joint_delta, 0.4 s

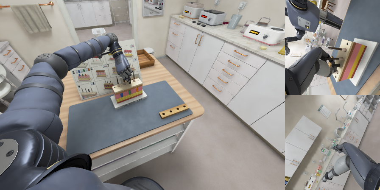R joints 63 103 -17 143 -137 101 -15, 375 -474 523, 98 -20 0, -20 -97 -11, 96, tips 15 -12 123, 21 106 124, 4 106 125, -13 107 122, -28 104 102. L joints 89 50 -90 59 134 -103 -147, 550 316 159, 22 -42 -88, 88 48 -1, 1, tips 15 -35 124, 16 -57 125, 7 -45 63, -10 -42 56, -22 -42 51. Torso joints 699. Base. Head 25 47. Camera 123 33 560, 62 29 -73, 42 -91 0

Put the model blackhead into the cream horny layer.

R500500499500500499500500 L490500501499496506494499t501489497i502511497m500500500r499500501l501501501 B500500500 E499500
